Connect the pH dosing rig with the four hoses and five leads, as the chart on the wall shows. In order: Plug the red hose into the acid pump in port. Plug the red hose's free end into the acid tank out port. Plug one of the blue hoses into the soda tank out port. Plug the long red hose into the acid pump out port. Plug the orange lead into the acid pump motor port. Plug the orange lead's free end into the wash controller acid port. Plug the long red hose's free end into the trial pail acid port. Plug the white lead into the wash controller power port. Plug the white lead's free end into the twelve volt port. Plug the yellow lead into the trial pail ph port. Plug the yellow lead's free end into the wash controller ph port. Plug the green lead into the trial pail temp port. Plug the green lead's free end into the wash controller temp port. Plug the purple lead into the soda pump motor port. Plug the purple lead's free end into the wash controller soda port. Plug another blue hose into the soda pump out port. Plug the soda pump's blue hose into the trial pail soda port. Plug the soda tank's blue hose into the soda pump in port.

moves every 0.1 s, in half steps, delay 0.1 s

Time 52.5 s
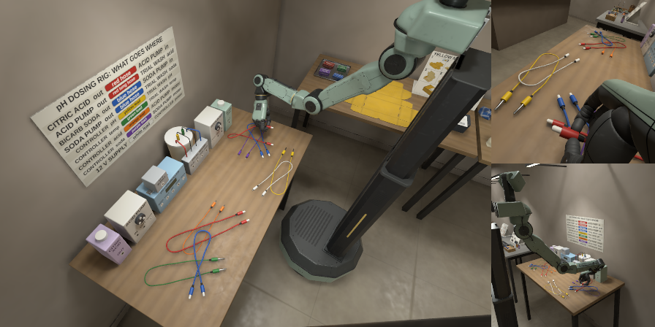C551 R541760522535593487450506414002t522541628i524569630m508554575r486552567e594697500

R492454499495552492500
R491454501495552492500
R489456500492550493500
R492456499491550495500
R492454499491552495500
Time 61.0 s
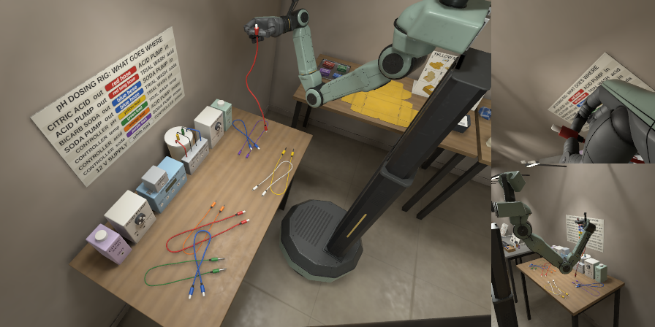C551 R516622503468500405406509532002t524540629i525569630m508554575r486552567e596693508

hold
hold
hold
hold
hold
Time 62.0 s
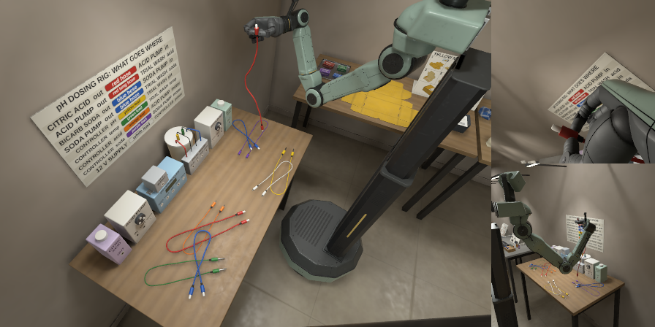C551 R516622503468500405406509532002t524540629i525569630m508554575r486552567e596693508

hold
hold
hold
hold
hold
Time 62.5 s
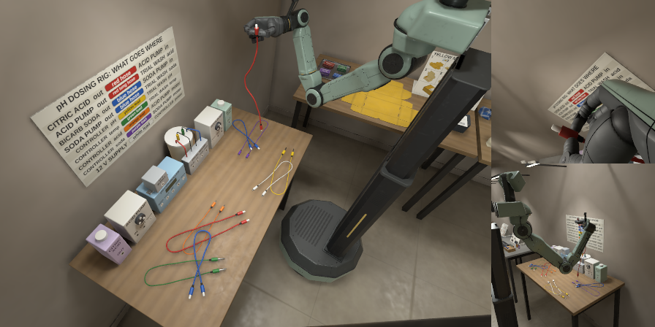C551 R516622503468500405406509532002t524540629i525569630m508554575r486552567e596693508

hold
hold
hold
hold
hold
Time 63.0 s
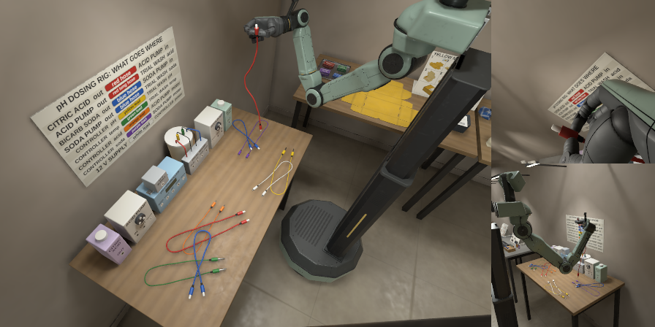C551 R516622503468500405406509532002t524540629i525569630m508554575r486552567e596693508

hold
hold
hold
hold
hold
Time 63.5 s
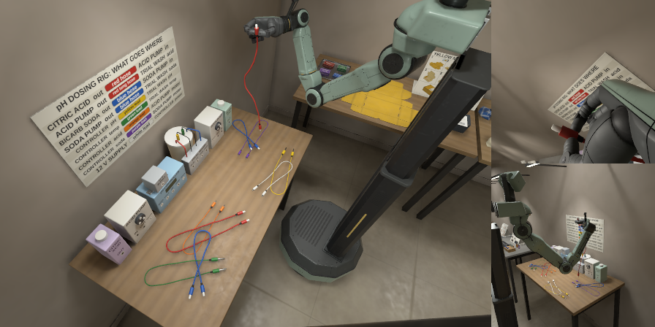C551 R516622503468500405406509532002t524540629i525569630m508554575r486552567e596693508

hold
hold
hold
hold
R510498512500510500500
R521498529500522500500
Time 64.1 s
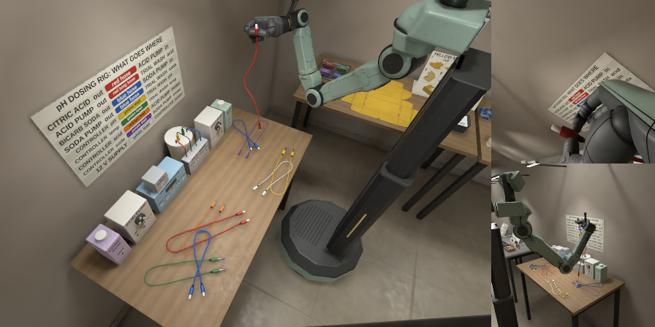C551 R516622503468500405406509532002t524540629i525569630m508554575r486552567e596693508

R533496544500534500500
R541494556500544500500
R545494564500550500500
R544496565500552500500
R542494565500552500500
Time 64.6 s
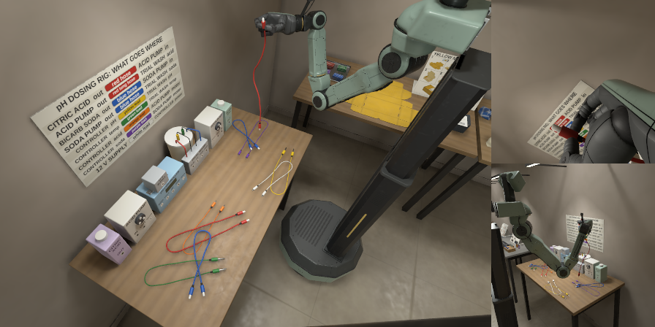C551 R524620517438500422422509562002t524540629i525569630m508554575r486552567e605697508

R539494561500550500500
R533496549500540500500
R523498534500528500500
R510498519500516500500
Rt502507498i501492496
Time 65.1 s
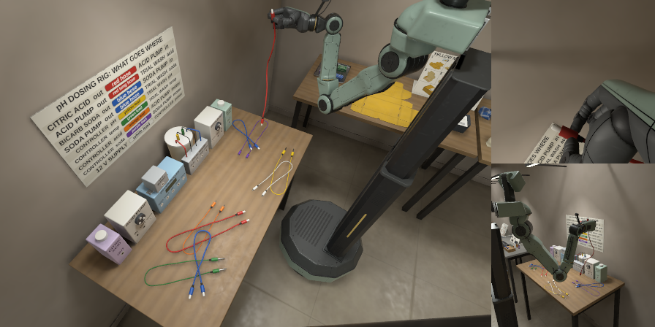C551 R532619533412500453453509588002t524540629i525569630m508554575r486552567e612701506

R498500499t501506498i500493496
Rt500504499i500496498
Rm500500501
Rr500500501 B495500506
B486500518
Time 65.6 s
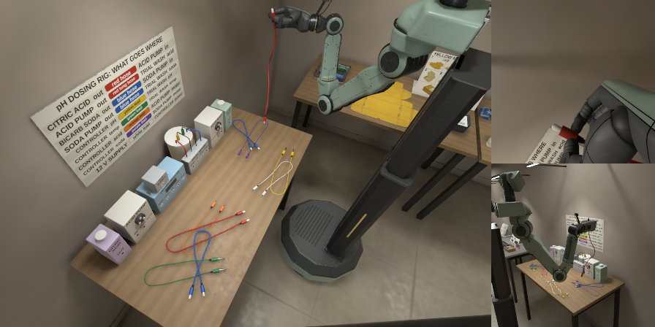C551 R532619534411500455455509589003t523540629i524569630m508554576r486552567e612701505

B477499532
R506496489 B468499543
B462498550
B458498555
B457498556
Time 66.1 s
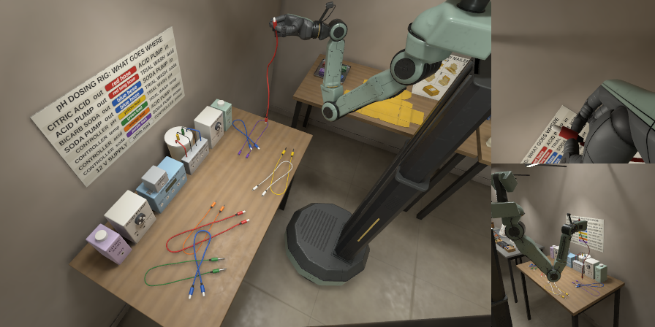C551 R534619505418500442442509581003t523540629i524569630m508554576r486552568e618701487

R499500502 B458498554
R499500502 B462498550
B468499541
B477499529
R498502506 B487499517
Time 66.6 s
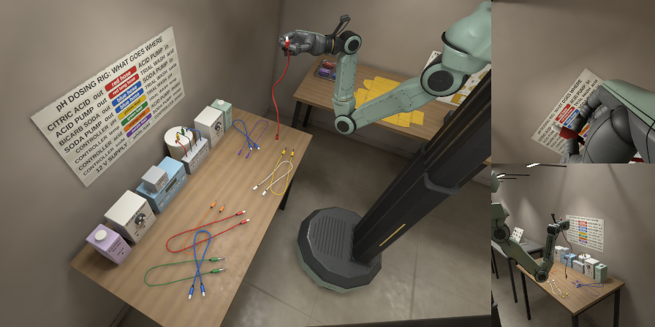C551 R543619471430500428429509569003t523540629i524569630m508554576r486552568e627701470

R495504509 B496500507
B500500507
B501500518
B500500530
R503496493 B500500540
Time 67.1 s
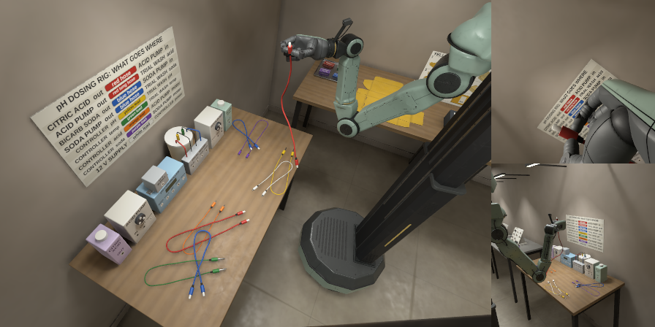C551 R542620466434500425425509566003t523540629i524569630m508554576r486552568e627701468

B500500547
R499500497 B500500554
B500500558
B500500561
B500500562
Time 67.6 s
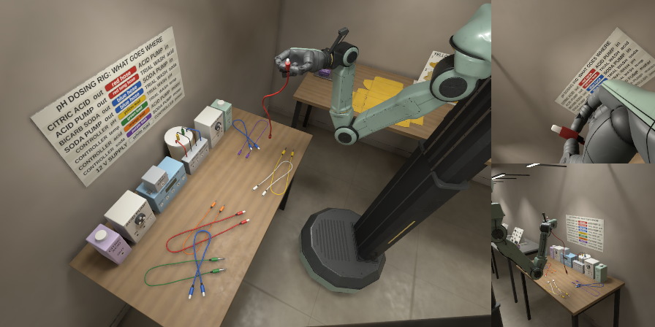C551 R538619437449500414414509551003t523540629i524569630m508554576r486552568e620701456

B500500560
B500500556
B500500550
B500500544
B500500535
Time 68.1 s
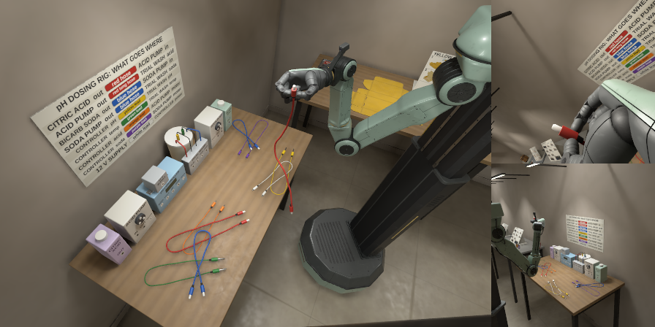C551 R540619403469500405405509531003t523540629i524569630m508554576r486552568e616701440

B500500525
B500500514
R500500504 B501500505
B505500502
B512500504
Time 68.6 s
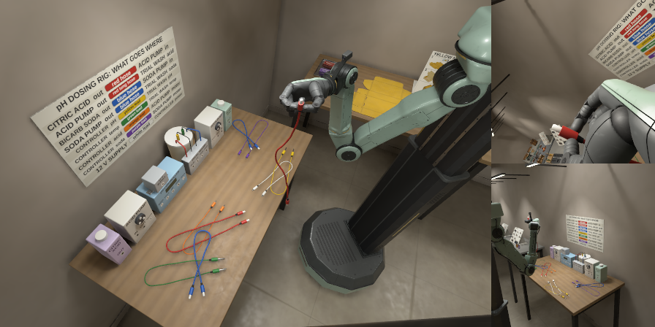C551 R542619391477500403403509523003t523540629i524569630m508554576r486552568e615701434

B519500508
B525500511
R493502495 B531500514
B537500516
B543500519
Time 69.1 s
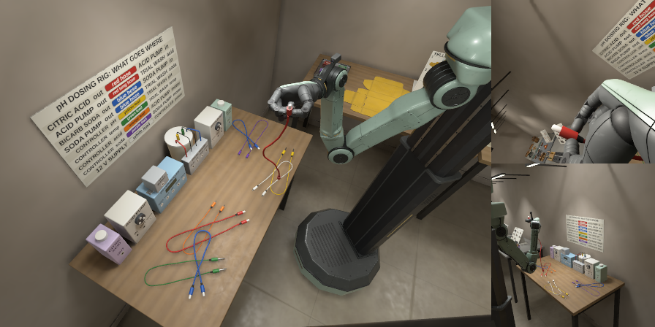C551 R533619384480500402402509520003t523540629i524569630m508554576r486552568e604701429

B548501521
B552501524
B555501524
B558501525
B561501526
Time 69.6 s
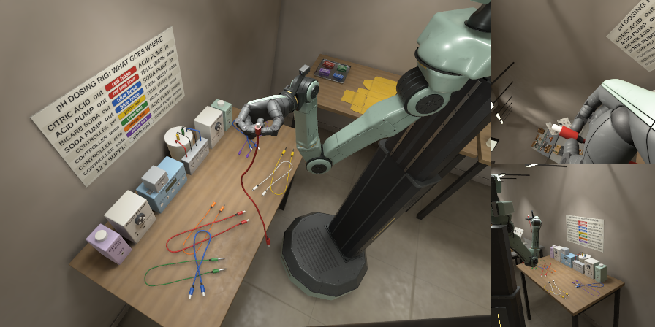C551 R510619364488500401401509511003t523540629i524569630m508554576r486552568e578701415

R501500498 B562501527
B562501527
B563502528
B562502527
B561501525
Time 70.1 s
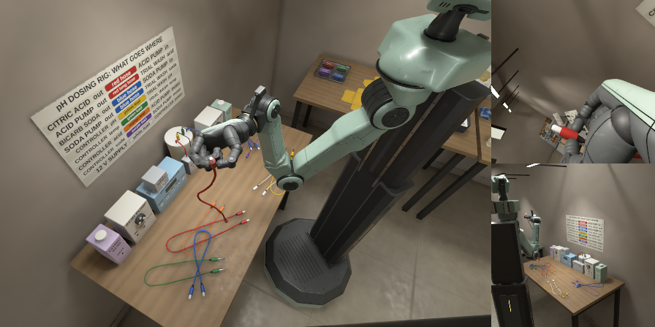C551 R485619336499500400400509501003t523540629i524569630m508554576r486552568e547701394

B558501523
B555501525
B551501523
B547501520
B543501518
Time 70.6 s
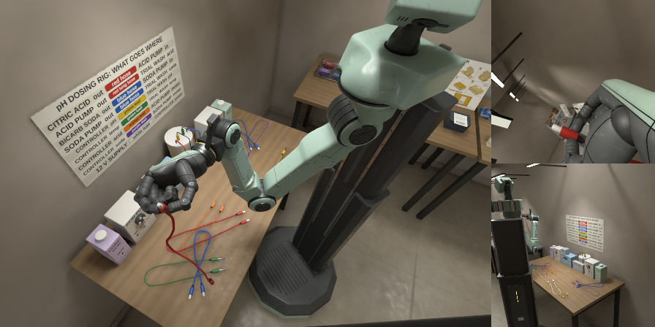C551 R463619309508500400401509492003t523540629i524569630m508554576r486552568e520701372

R501498503 B538501516
B531501513
B525501510
B518500506
B511500503
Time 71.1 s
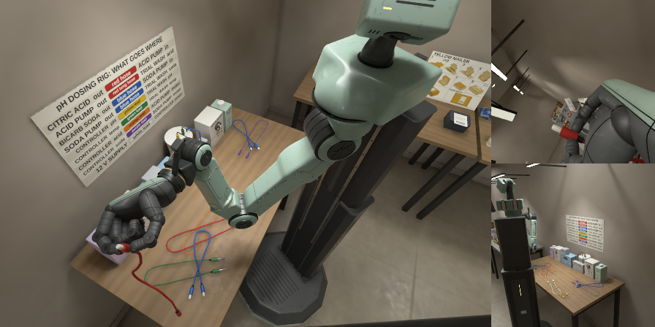C551 R452619290514500401401509486003t523540629i524569630m508554576r486552568e504701357

R505498504 B505500502
hold
hold
hold
hold
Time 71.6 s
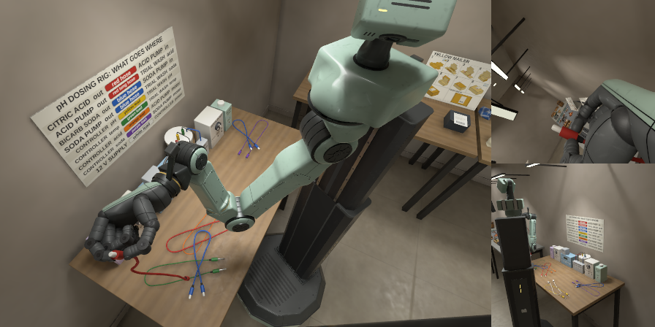C551 R450619288515500401402509485003t523540629i524569630m508554576r486552568e502701355

hold
hold
hold
hold
hold
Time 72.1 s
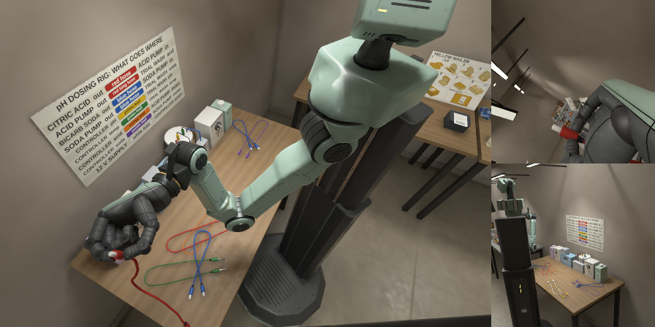C551 R450619288515500401402509485003t523540629i524569630m508554576r486552568e502701355

hold
hold
hold
hold
hold
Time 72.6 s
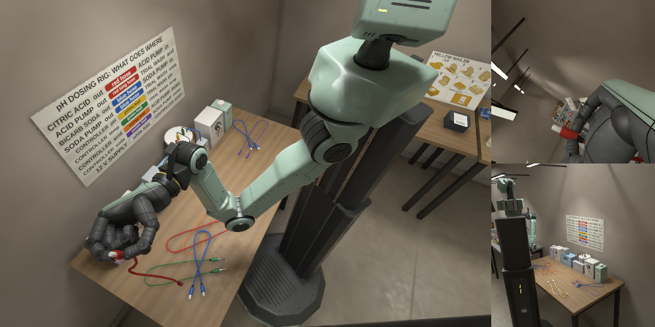C551 R450619288515500401402509485003t523540629i524569630m508554576r486552568e502701355

hold
hold
hold
hold
hold
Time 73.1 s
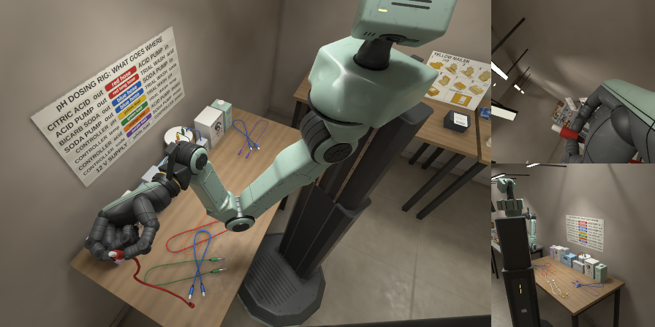C551 R450619288515500401402509485003t523540629i524569630m508554576r486552568e502701355

hold
hold
hold
hold
hold
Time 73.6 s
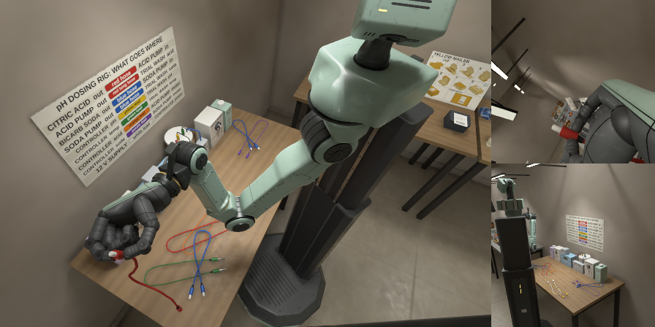C551 R450619288515500401402509485003t523540629i524569630m508554576r486552568e502701355

hold
hold
hold
hold
hold
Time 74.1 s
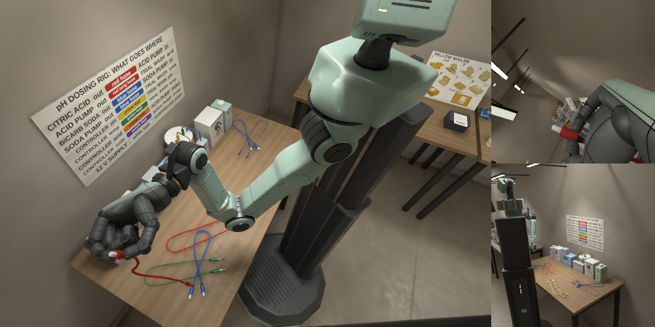C551 R450619288515500401402509485003t523540629i524569630m508554576r486552568e502701355

hold
hold
Rt501505498i501497499m500499501r500499500
hold
hold
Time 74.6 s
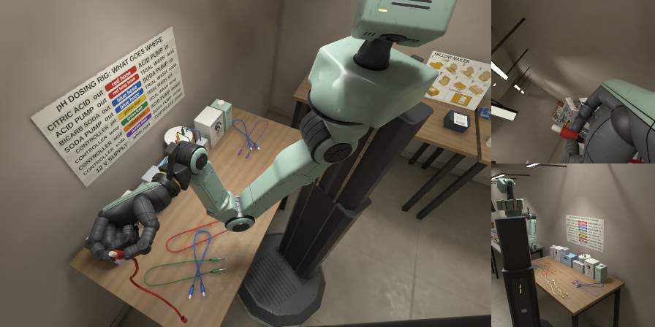C551 R450619288515500401402509485003t523540629i524569630m508554576r486552568e502701355

hold
hold
hold
hold
hold
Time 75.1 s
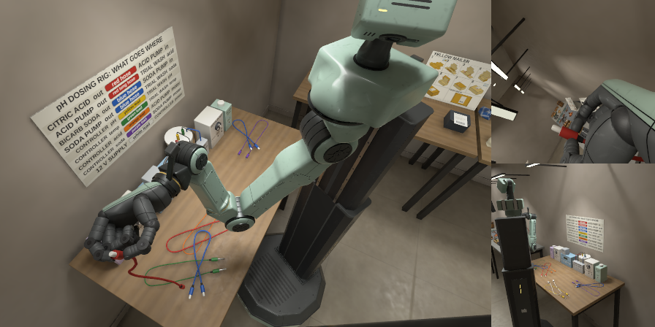C551 R450619288515500401402509485002t523540629i525569631m508553577r486551568e502701355

hold
hold
hold
hold
R480502508
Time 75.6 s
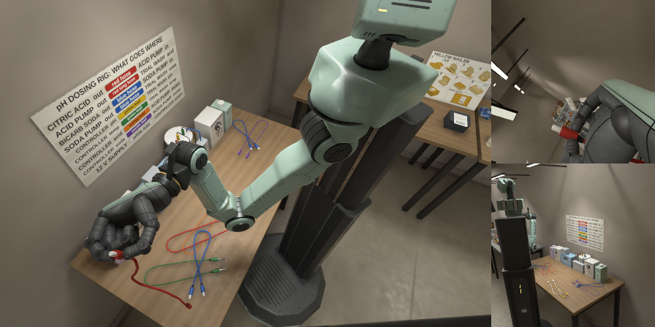C551 R450619288515500401402509485002t523540629i525569631m508553577r486551568e502701355

R458502516500502500500
R438504522500504500500
R428504527500504500500
R426504526500504500500
R428506527500506500500
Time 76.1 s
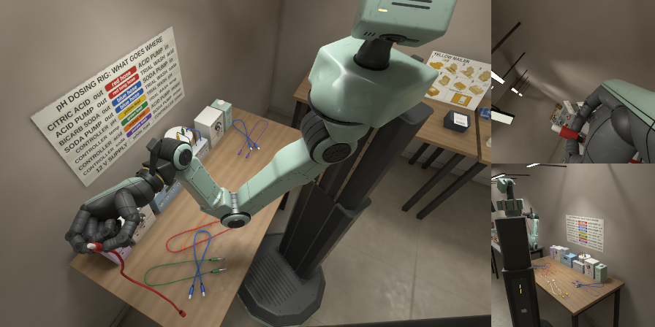C551 R438620292513500401401509487002t523540629i525569631m508553577r486551568e498699358

R430510527500506500500t501506497i500495498m500500499
R435518527502508501500t501505498i500496498
R454536521504510500500i500495498
R478556513507512498500t501506497i501494497m500501499r500501499
R505566504508514501500t501505498i501495498
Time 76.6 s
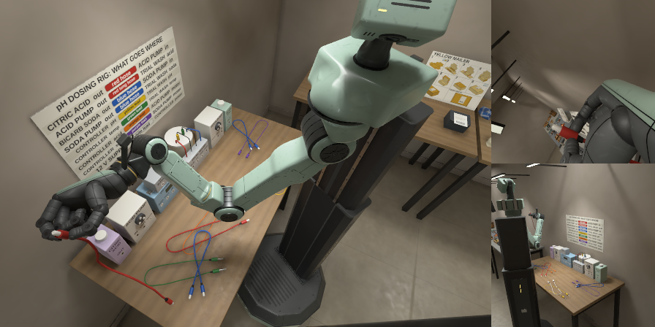C551 R419627300507503400401509494002t523540629i524569631m508553576r486551568e497698361

R527568497508512501500t501504498i501496498
R536570494511512500500
R534570494511512500500m500500501r500500501
R533570493509510499500
R532570495509510499500r500499501
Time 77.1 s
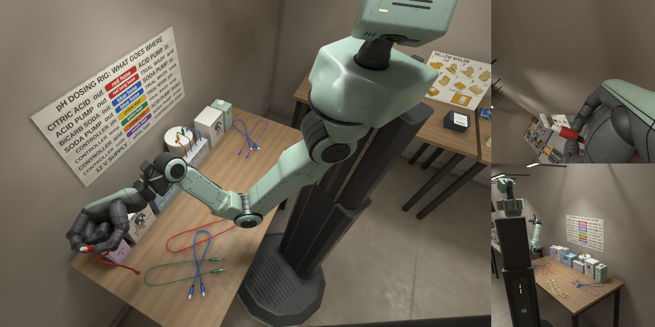C551 R426647299495512401401509506003t523540629i525569631m508554576r486552568e516709360

R534570495509512499500
R536570496511514498500
R539568499512518496500
R537566503513524494500
R536560507514528492500
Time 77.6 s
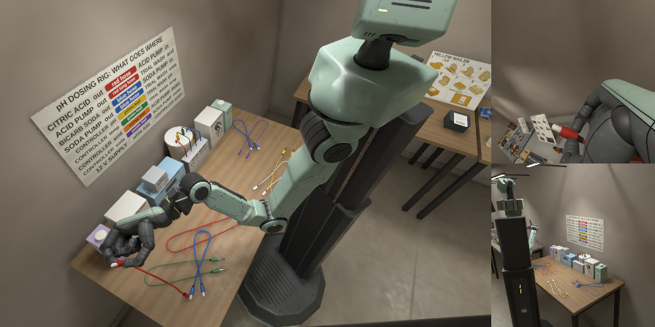C551 R434665299483521404402509519003t523540629i525569631m508554576r486551568e534715360

R534554511514532492500t501505498
R532550512514534492500
R533546510514532492500t501506498i501495497
R530546511512532490500i501494497r500501499
R529548513511534487500t501508497i501493496m500500499
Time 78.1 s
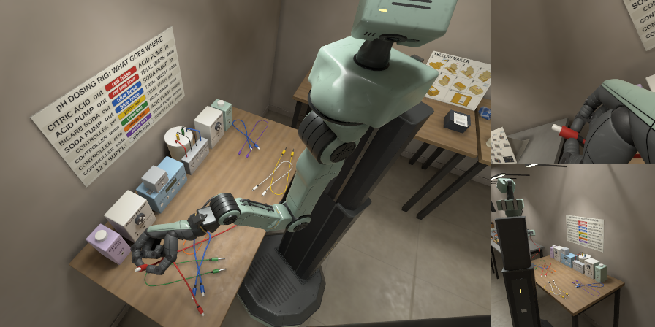C551 R443682303455536418415512551002t523540629i525569631m508554576r486551568e556717364

R529550515512536485500t501509496i501492496
R526554516512538485500
R520562520511542483500
R514568525510542478500
R504570529508540478500
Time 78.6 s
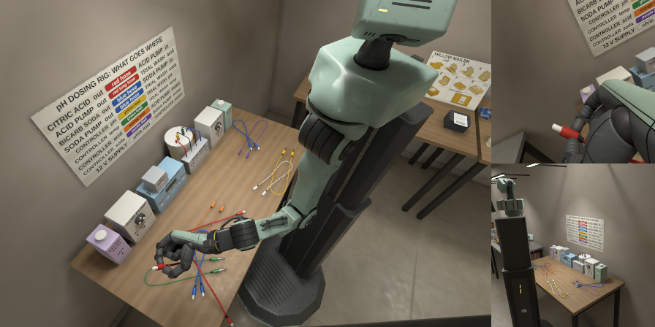C551 R449695308437549440438514577002t523541628i524569630m508554576r486552567e559717366

R494570532507540477500
R490570533503538475500
R487570534501538475500
R487568534500538477500
R487566534499536478500
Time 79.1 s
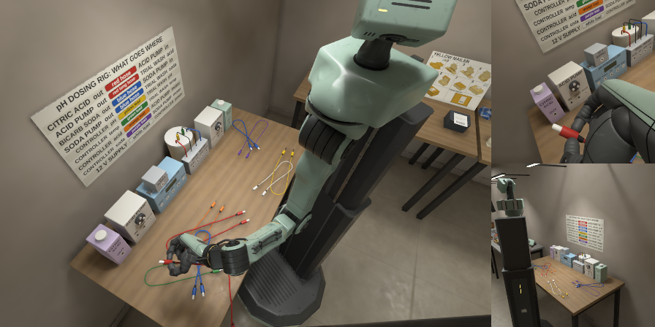C551 R448715318431565467474521594002t523541628i524569630m508554576r486552567e552717360

R487566534498534478500
R485566535494534476500
R479564533491532478500
R474562531489528479500
R467560530487524478500
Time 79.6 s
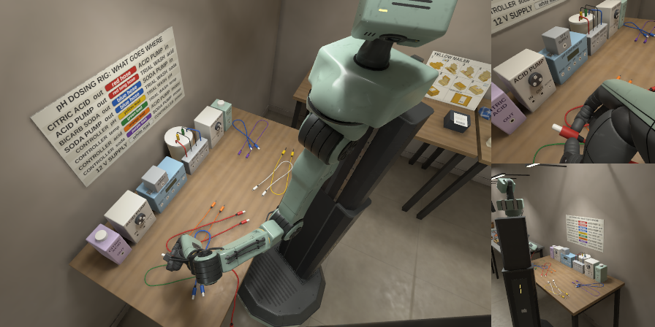C551 R444735329438577486511526596002t523541628i524569630m508554576r486552567e543716354

R463558531484522479500
R459558530484518481500
R457556529481516482500
R457554529481516482500
R460552528482516485500
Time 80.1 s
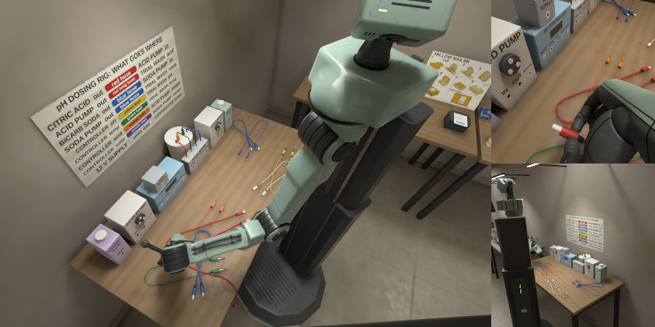C551 R434752337451586485536536586002t523541628i524569630m508554576r486552567e530713352

R466544523483514487500
R476532519486510493500
R490514509
R499502502
Rt501506498i501493497
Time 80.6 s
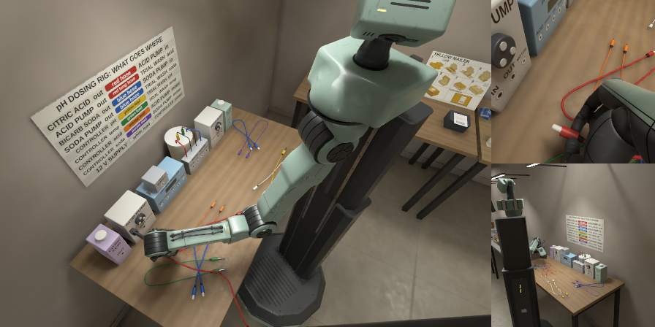C551 R426763342457588478549543576002t523541628i524569630m508554576r486552567e521710353

R500500500t501504499i501495498
Rt501503499i501496498
Rm500500501
Rr500499501
hold
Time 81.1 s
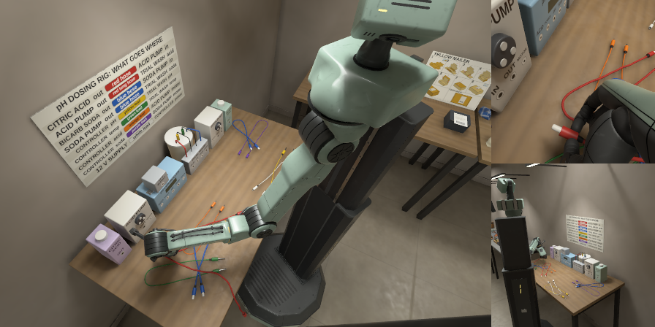C551 R426763342457588478548543577003t523540629i525569631m508554576r486552567e521710353

hold
hold
hold
hold
hold
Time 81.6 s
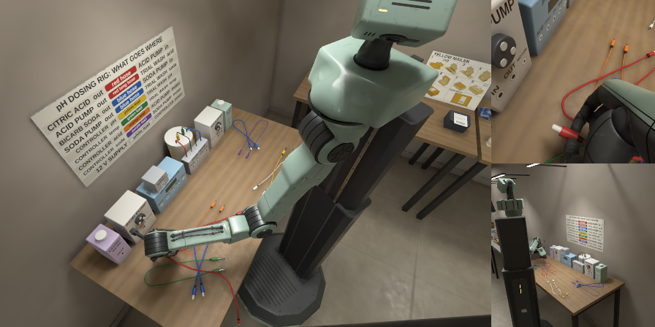C551 R426763342457588478548543577003t523540629i525569631m508554576r486551568e521710353

hold
hold
hold
hold
hold
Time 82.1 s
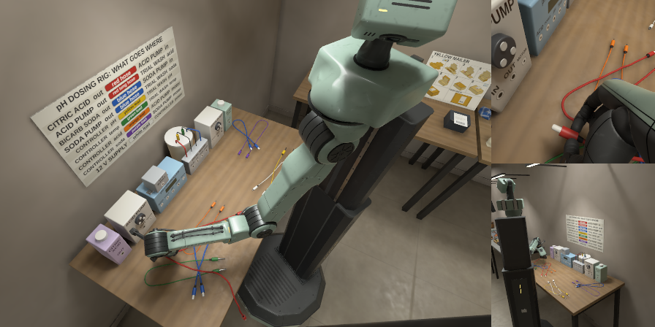C551 R426763342457588478548543577003t523540629i525569630m508554576r486551568e521710353

hold
hold
hold
hold
hold
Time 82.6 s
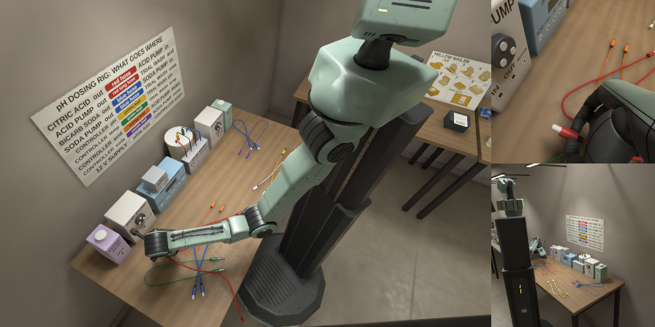C551 R426763342457588478548543577003t523540629i525569630m508554576r486551568e521710353

hold
hold
hold
hold
hold
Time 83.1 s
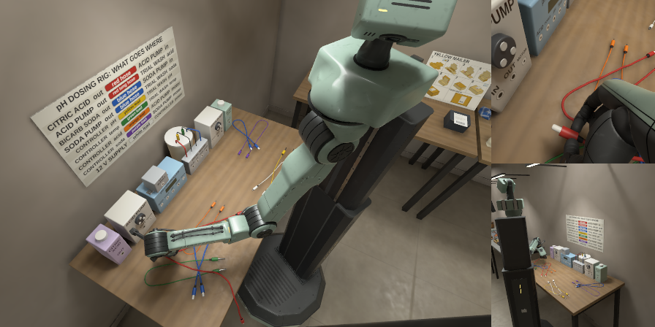C551 R426763342457588478548543577003t523540629i525569630m508554576r486551568e521710353

hold
hold
hold
R491504514
R479510528501502498500
R470516540501504498500
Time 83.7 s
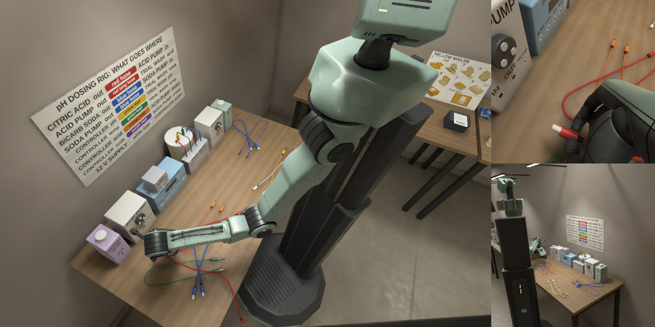C551 R426763343457588478548543577003t523540629i525569630m508554576r486551568e520710353

R465522547500506500500
R470526536t501505498
R480526518t501506498i501495498
R491516507t501507497i501494497r500501499
Ri501493496m500500499
